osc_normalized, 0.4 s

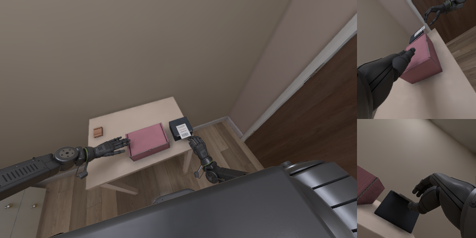R 385 -156 858, 89 31 -33, 34 3 94, 22, tips 12 22 104, 18 56 106, 3 57 105, -11 57 102, -23 59 92. L 413 232 867, 8 -18 -98, -40 89 -20, 25, tips 46 -87 62, 22 -120 81, 3 -129 86, -14 -120 84, -34 -105 70. Base. Head -15 54. Camera 123 -18 1472, 57 -15 -81, -26 -97 0

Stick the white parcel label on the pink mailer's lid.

[0.135, 0.032, 0.002, -0.014, 0.005, 0.000, 0.59, -0.001, 0.006, 0.006, 0.000, -0.016, 0.000, 0.000, -0.017, 0.000, 0.000, -0.019, 0.000, 0.000, -0.018, 0.000, 0.000, 0.000, 0.000, 0.000, 0.000, 0.000, 0.40, 0.000, 0.000, 0.000, 0.000, 0.000, 0.000, 0.000, 0.000, 0.000, 0.000, 0.000, 0.000, 0.000, 0.000, 0.000, 0.000, 0.000, 0.000, 0.000, 0.000]
